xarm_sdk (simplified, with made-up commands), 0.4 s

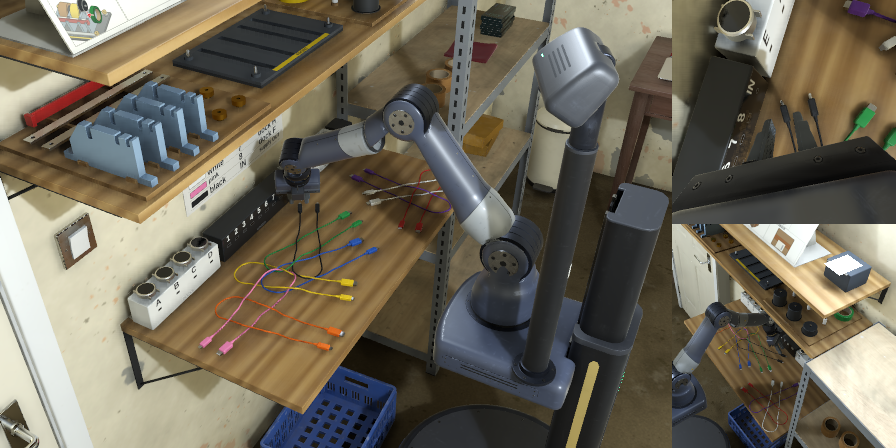R 649 -78 971, 25 -40 -88, -85 -52 0, 28. Base. Camera -216 1256 2085, 39 -69 -60, -88 -48 -1
arm.set_servo_cartesian([648.7, -77.9, 971.1, -179.7, -28.2, -58.6])
arm.set_gripper_position(219)
base.move(0.0, 0.0, 0.0)

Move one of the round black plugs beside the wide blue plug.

arm.set_servo_cartesian([649.0, -78.1, 968.4, -179.6, -28.3, -58.6])
base.move(0.1, 0.0, 0.0)
